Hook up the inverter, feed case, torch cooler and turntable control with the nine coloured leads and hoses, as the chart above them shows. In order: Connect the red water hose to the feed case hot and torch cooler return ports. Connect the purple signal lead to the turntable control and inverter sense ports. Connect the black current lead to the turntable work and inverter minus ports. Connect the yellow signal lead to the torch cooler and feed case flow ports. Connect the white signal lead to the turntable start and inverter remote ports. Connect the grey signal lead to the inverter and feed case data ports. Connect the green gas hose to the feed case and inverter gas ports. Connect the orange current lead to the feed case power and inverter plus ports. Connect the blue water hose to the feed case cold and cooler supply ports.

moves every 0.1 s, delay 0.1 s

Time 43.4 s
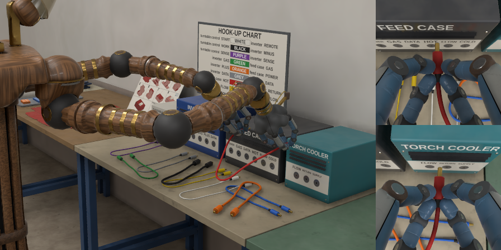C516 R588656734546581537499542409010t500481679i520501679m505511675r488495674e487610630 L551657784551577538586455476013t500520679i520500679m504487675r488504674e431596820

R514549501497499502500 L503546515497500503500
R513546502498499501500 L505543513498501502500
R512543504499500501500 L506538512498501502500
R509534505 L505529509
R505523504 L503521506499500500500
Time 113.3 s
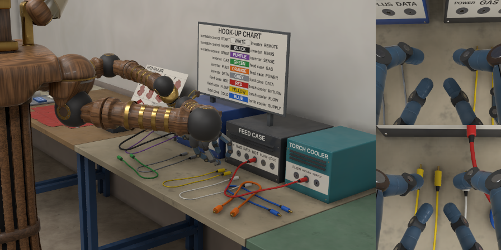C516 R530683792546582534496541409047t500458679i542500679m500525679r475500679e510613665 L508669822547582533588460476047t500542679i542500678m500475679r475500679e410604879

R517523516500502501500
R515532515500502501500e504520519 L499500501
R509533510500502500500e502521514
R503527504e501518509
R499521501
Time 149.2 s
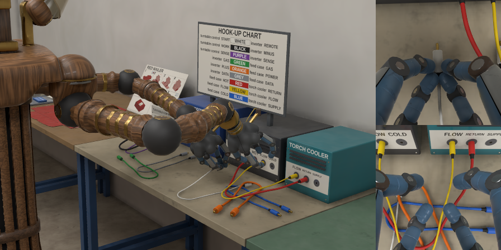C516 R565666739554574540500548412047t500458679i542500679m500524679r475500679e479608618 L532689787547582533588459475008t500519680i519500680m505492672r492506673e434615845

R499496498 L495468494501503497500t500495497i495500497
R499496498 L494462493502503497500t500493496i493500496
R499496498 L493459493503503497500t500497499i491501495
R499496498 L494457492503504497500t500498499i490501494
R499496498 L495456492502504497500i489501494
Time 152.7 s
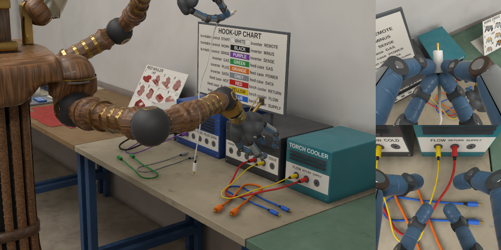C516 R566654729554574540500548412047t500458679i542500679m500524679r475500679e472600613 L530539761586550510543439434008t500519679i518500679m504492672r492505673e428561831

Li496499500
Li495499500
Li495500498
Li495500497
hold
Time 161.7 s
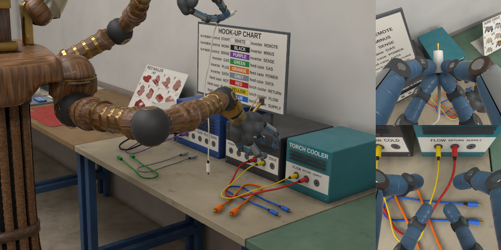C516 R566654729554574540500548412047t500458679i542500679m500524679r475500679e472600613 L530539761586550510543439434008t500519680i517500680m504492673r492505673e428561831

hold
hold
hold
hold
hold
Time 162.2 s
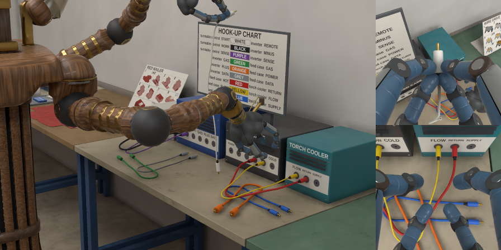C516 R566654729554574540500548412047t500458679i542500679m500524679r475500679e472600613 L530539761586550510543439434008t500519680i517500680m504492673r492505673e428561831

hold
hold
hold
hold
hold
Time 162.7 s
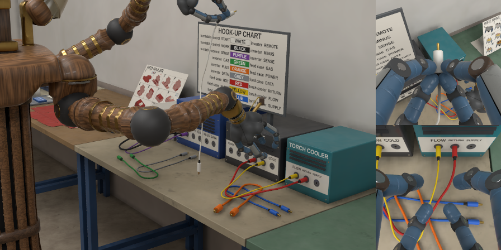C516 R566654729554574540500548412047t500458679i542500679m500524679r475500679e472600613 L530539761586550510543439434008t500519680i517500680m504492673r492505673e428561831

hold
hold
hold
hold
hold
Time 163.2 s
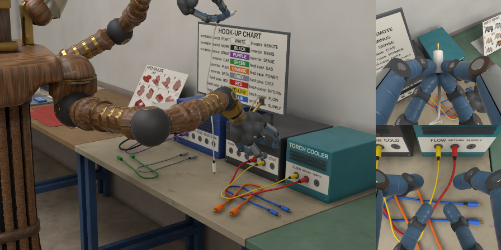C516 R566654729554574540500548412047t500458679i542500679m500524679r475500679e472600613 L530539761586550510543439434008t500519680i517500680m504492673r492505673e428561831

hold
R497499503 L498501506
R495499505499501500500 L497503512
R493499506 L496505520
R493498506500501500500 L495506525499500501500
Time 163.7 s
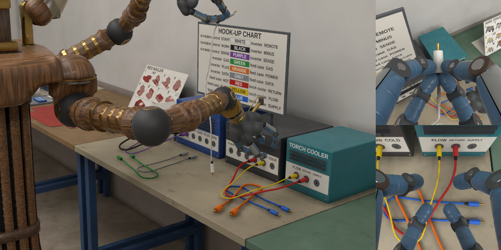C516 R565654730554575539499547412047t500458679i542500679m500524679r475500679e473600614 L530541764586550510543439434008t500519680i517500680m504492673r492505673e427562835

R493498506500501500500 L495508529
R492499507500501500500 L494510531500500501500
R491499508500502500500 L494511533
R490499509500502500500 L493511533500500501500e494515524
R488499511499502500500 L492512532500500502500e494516523
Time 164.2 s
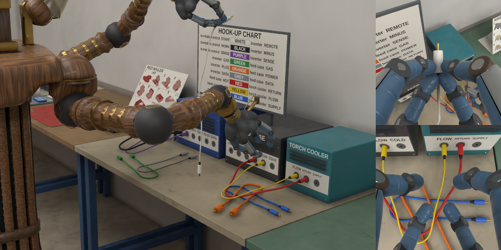C516 R562654734555574538497547412047t500458679i542500679m500524679r475500679e475600615 L528546780586551510544439434008t500519680i517500680m504492673r492505673e423568850

R487499513499502501500 L491512532
R487499513500503501500 L490513532500499501500
R487499512500503500500 L488514531500499502500
R488499513499502500500 L486514528
R487500513499502500500 L484515526500499502500
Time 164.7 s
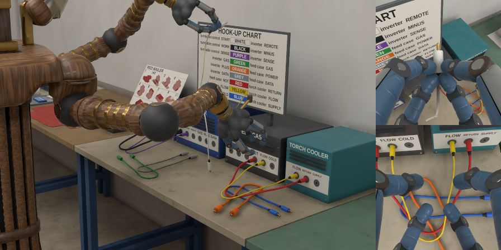C516 R556654740556575535492546412047t500458679i542500679m500524679r475500679e479598619 L523554798584553510546440434008t500519680i517500680m504492673r492505673e416576864

R487500513500503500500 L481517524e489517521
R488499513500503501500 L479519521499499502500e489518520
R488499513500503501500 L477519518499499502500e489517518
R488499513500503500500 L476520516500498502500e489516517
R487500512499503500500 L475521515500498503500
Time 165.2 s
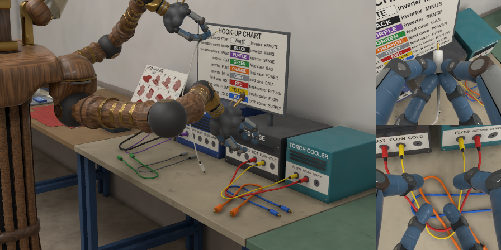C516 R550655747557576532487546412047t500458679i542500679m500524679r475500679e485598625 L513564809583555511548441435008t500519680i517500680m504492673r492505673e409585876

R487500513499503500500 L476521516500498503500
R488500513500504500500e513495516 L477522517500497503500
R488500513500504501500e513495517 L478522517499497502500
R488500513499503501500 L478521516499497502500e478503518
R487500514499503500500 L478522517500497503500e474497519
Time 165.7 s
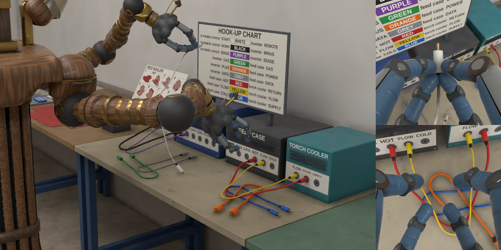C516 R544655754558577527481546413047t500458679i542500679m500524679r475500679e491595633 L501577818580558514553442438008t500519680i517500680m504492673r492505673e400591886

R487500513500503500500 L478521518500497503500
R488500513500503501500 L479522518499497503500
R489501513499504501500 L480523517499496503500
R488500513499504500500 L480523517499496502500e477506515
R488500514500504500500 L479523518500496502500e470498517
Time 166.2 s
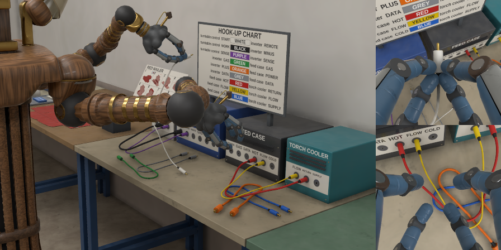C516 R538656761559577523475545414047t500458679i542500679m500524679r475500679e498594642 L490590828577561519559444442008t500519680i517500680m504492673r492505673e388595895

R487500514500504501500 L479522518500497502500e472502515
R487501513499504501500 L480523518499497503500e479512512
R489501513499504500500 L482524519499496503500e483517510
R489501513500504500500 L484524519499496503500
R488501513500504501500 L484524519499496502500
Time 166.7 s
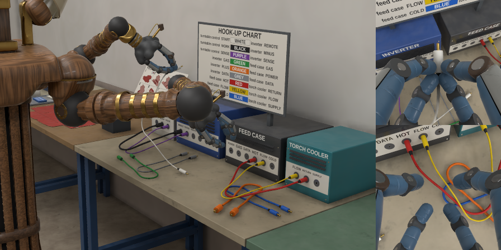C516 R532657768560578518468544416047t500458679i542500679m500524679r475500679e504594654 L480603838573564524565446447008t500519680i517500680m504492673r492505673e375600902

R488500513500504501500 L484524519499496502500
R488500514500504500500 L485525519499496502500
R488501514499504500500 L486525520500496502500
R488501514499504500500 L486526520500496503500
R489501513500504501500 L487525520499496503500
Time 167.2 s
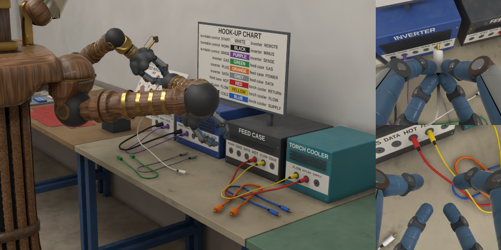C516 R526658776561578513461544419047t500458679i542500679m500524679r475500679e509593667 L473617849569567528570447452008t500519680i517500680m504492673r492505673e364609906

R489501513500504501500 L488525519499496502500
R489501513500504501500 L488525519499496502500
R488501513500504500500 L488526519499496502500
R489501514500505500500 L489526520499496502500
R489501513499505500500 L489526520499496502500e482523501
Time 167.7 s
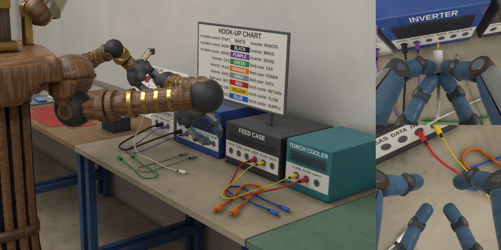C516 R521659783561579509455543422047t500458679i542500679m500524679r475500679e513594680 L467632860564570531576449459008t500519680i517500680m504492673r492505673e353619908

R489501513499504501500 L490526520499496502500
R489501513500504501500e501490528 L490526519499496502500
R489501513500505501500e499480529 L490526519499496502500
R489501513500505500500e500487528 L490526519499496502500
R489501513500504500500e501497525 L491526520499496502500
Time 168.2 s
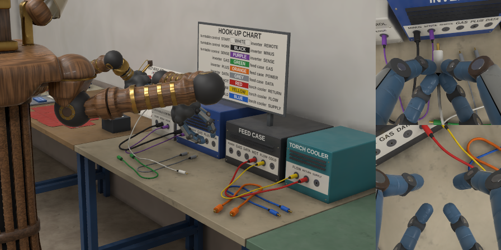C516 R515660790560580503447542426047t500458679i542500679m500524679r475500679e514588695 L462647872559573534580451466008t500519680i517500680m504492673r492505673e342630909

R489502512500504501500e498492527 L492526520499496502500
R490502512500505501500e496484527 L492526519499496502500
R490501512500505501500e497489525 L491526519499496501500
R491500511500504501500 L492525518499496501500
R492501510500503501500 L493522516499497502500
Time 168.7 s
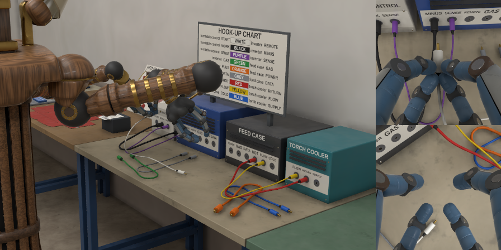C516 R510661797559581497440541431047t500458679i542500679m500524679r475500679e513584708 L457662883554576537584453473008t500519680i517500680m504492673r492505673e333639907

R495501505 L496513509500498501500
R498500501500501500500
hold
hold
L499499499
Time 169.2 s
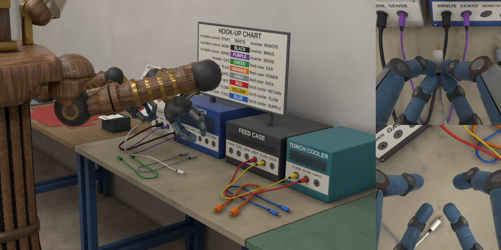C516 R508662800559581495438541433047t500458679i542500679m500524679r475500679e512584711 L456667887552576538585454475008t500519680i517500680m504492673r492505673e331640907

hold
R500500498
R501500498
hold
hold
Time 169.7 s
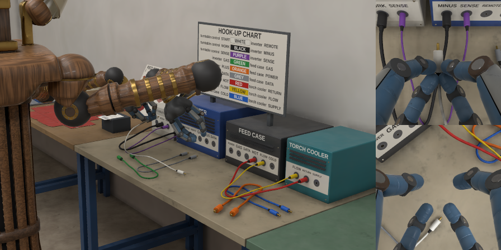C516 R509662799559581496438541433047t500458679i542500679m500524679r475500679e512584711 L456667887552577538585454475008t500519680i517500680m504492673r492505673e330640907

hold
R495501500501502501500e499498505
R491504502502505502500e497494511
R487506505501509502500e496492520
R484508507501512503500e496499526
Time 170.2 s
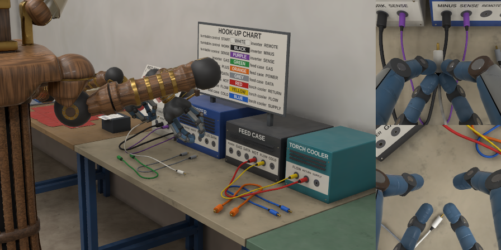C516 R505664800556582492433541438047t500458679i542500679m500524679r475500679e511582715 L456667887552577538585454475008t500519680i517500680m504492673r492505673e330640907

R480510509501514504500e495503531
R477513510501516505500e492498534
R476514510501517505500e493501532
R475515510502516505500
R476518510502516505500e496515526
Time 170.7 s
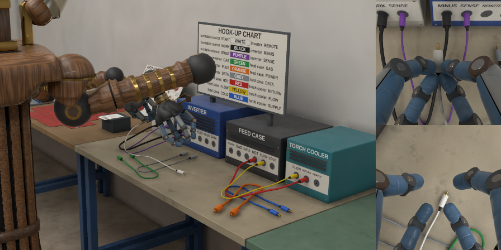C516 R493671806545587479415536462047t500458679i542500679m500524679r475500679e508583732 L456667887552577538585454475008t500519680i517500680m504492673r492505673e330640907

R478520509502516504500e492505527
R480524508502514504500e494505521
R484524506502511503500e498515515
R492516502502506502500
R498505499
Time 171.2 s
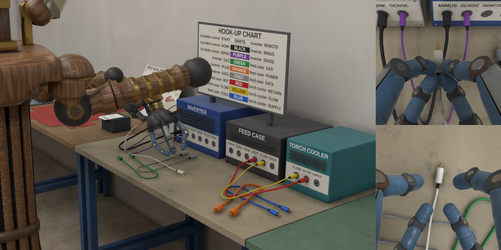C516 R484683810535590473406531484047t500458679i542500679m500524679r475500679e506588742 L456667887552577538585454475008t500519680i517500680m504492673r492505673e331640907

hold
hold
hold
R510512493500501500500
R519525487500502500500
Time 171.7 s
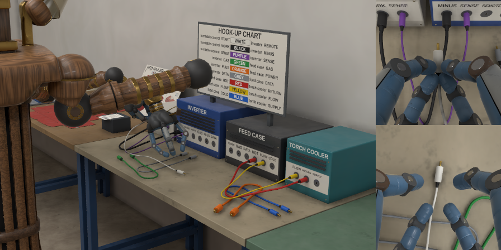C516 R485685809535590473406531484047t500458679i542500679m500524679r475500679e507589740 L455667887552576538585454475008t500519680i517500680m504492673r492505673e330640907

R518533487500502501500
R511533491
R504528495
R501520498
R499511499
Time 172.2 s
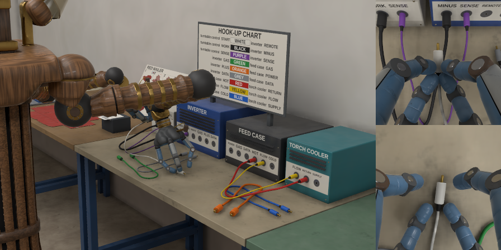C516 R490700806533590472406530486044t500458679i542500679m502522677r478498677e509598738 L456667887552576538585454475008t500519680i517500680m504492673r492505673e330640907

Rm497505503r495503503
Rm493509505r493507504
Rm489511505r492511504
Rt500512500i493500501m492492499r508508499
Rt500510502m494488495r511506496
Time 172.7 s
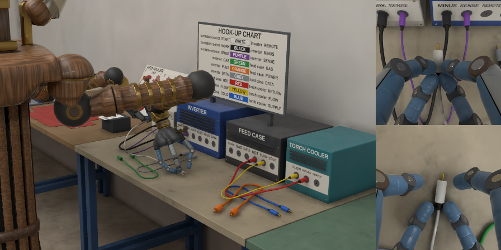C516 R490700806533590472406530486040t500460679i541500679m502520676r481500676e509598738 L456667887552576538585454475008t500519680i517500680m504492673r492505673e331641907

Rt500511502i493500501m495490496
Rt500512500i493500501m496498500r501503501
Rt500510498i493500500r498504502
Ri491500500m494500502r496504503
Rt500502499i490500498m495500501
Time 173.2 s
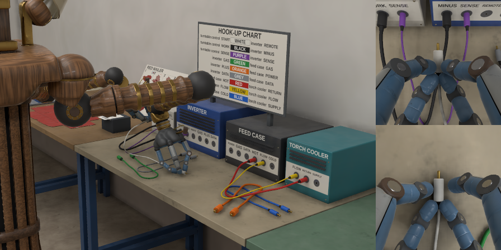C516 R490701806533590472406530486017t500477679i530500680m502513675r486499674e509599738 L456667887552576538585454475008t500519680i517500680m504492673r492505673e331640907

Rr496503503
Rm496501502
Rm497501502r495502503
Ri499500500
Rm498502502r494502503
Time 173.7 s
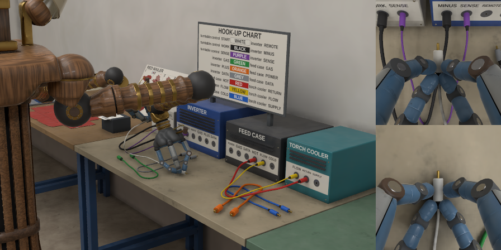C516 R490701806533590472406530486016t500478679i523500679m502513675r486498675e509598738 L456667887552576538585454475008t500519680i517500680m504492673r492505673e331641907

Rm498503503
Rt500503500i497500500m497491497r508504499
Rm497485490r513504492
Rt500502500m496486490
Rt500501500m494488491r509505493
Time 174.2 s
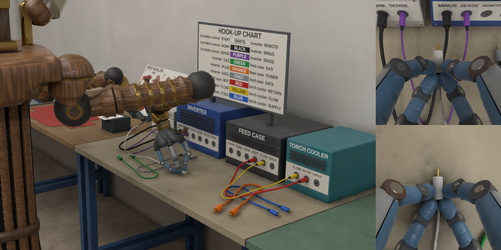C516 R490702806533590472406530486010t500479679i520500679m505509673r489496673e509599738 L456667887552577538585454475008t500519680i517500680m504492673r492505673e331641907

Rt500502500m493491494r507507496
Rt500503499i498500500m493492495
Rt500504499
Rt500505498
Rt500505497i497499499m494491494r508506495
hold
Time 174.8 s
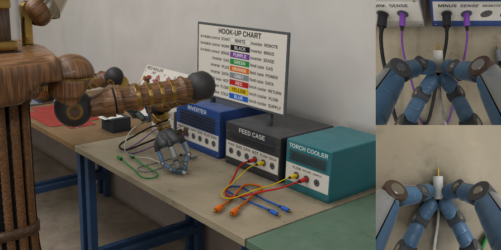C516 R491702806534590472406531486009t500480680i520500680m504509673r489496674e509599738 L456667887552576538585454475008t500519680i517500680m504492673r492505673e330640907

hold
R498491500 L499496501
R497482501 L498492503
R497471504500498500500 L497489505501500500500
R495464508500495499500 L496488507
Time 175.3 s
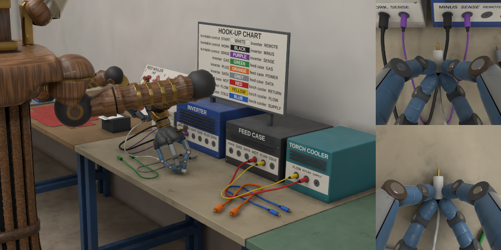C516 R490697806534590472406531485009t500481678i520501680m504509673r489496673e509594738 L455665888552576538585454475008t500519680i517500680m504492673r492505673e330639907

R493457514500491499500 L495487510501500499500
R492454519499488499500 L494485512
R492454523498485499500 L493482516
R492458526499483498500 L492481519501500499500
R492463527499482498500 L491482521
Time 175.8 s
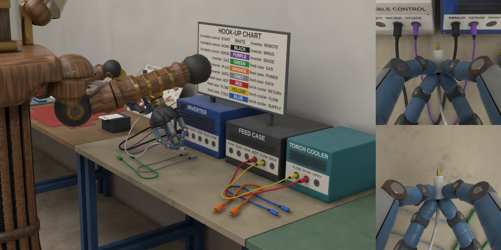C516 R487673817540589479412532465009t500481678i520501680m504509673r489496673e503580743 L452657896553575539585454475008t500519680i517500680m504492673r492505673e323635908

R492467527499482498500 L491483522
R492470528500482498500 L490485524
R492473530501482498500 L490489525
R491477531501481498500 L490493526500500500500
R491481532500481498500 L490498527499500501500
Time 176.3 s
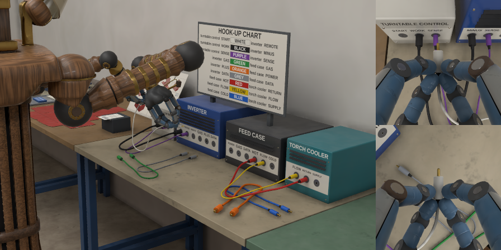C516 R482657834548587494430534437009t500481678i520501680m504509673r489496673e497572750 L447650910553575539585453474008t500519680i517500680m504492673r492505673e314631907

R491484534500482498500 L492505527499500502500
R491486535501482498500 L494511525498500503500
R491489536502481499500 L496517523498500503500
R491492536501481499500 L497520520498501503500
R492496536501481499500 L498522518498501503500
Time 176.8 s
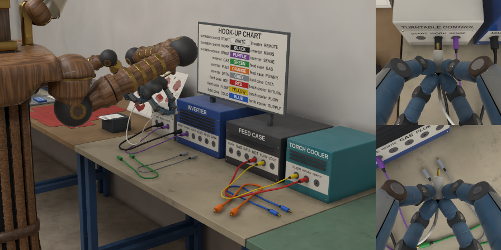C516 R478649855550586511457535417009t500481678i520501680m504509673r489496673e492571758 L444656924550579536587456476008t500519680i517500680m504492673r492505673e310633906

R493499537502481499500 L499523517498500503500
R497505536502481499500 L501524515498500503500
R503513533502482500500 L502524514499501503500
R513526523502486500500 L503525512499501502500
R522538510502491500500 L503525511499500502500
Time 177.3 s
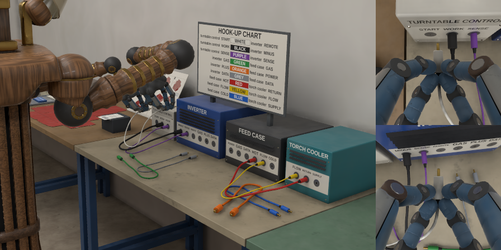C516 R477653875544585528488536408009t500481678i520501680m504509673r489496673e492578763 L444670933545583532589461476008t500519680i517500680m504492673r492505673e312637905

R527545500501495500500 L503524510499500502500
R527546495 L504522508
R525546495 L504519506
R521543498 L503516504500500500500e508511498
R515534501 L503512503e507510498
